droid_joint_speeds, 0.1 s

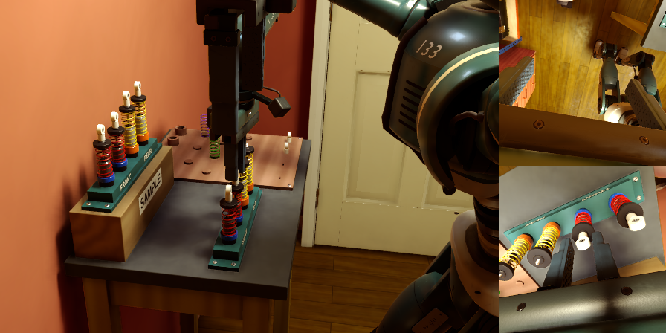R joints 113 15 -114 103 -71 69 88, 404 -16 125, 1 0 -100, 15 99 0, 24. L joints 1 121 31 104 130 -108 29, 316 366 388, 0 0 -100, 0 -100 0, 110. Torso joints 405. Base. Camera 218 835 547, 17 -89 -43, -98 -19 1

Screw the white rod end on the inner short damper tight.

[-0.19, 0.10, 0.21, 0.02, -0.20, 0.16, -2.01, 0.78, -0.01, 0.01, 0.00, 0.00, 0.00, 0.01, 0.00, 0.00, 0.001, 0.000, 0.000, 0.00]
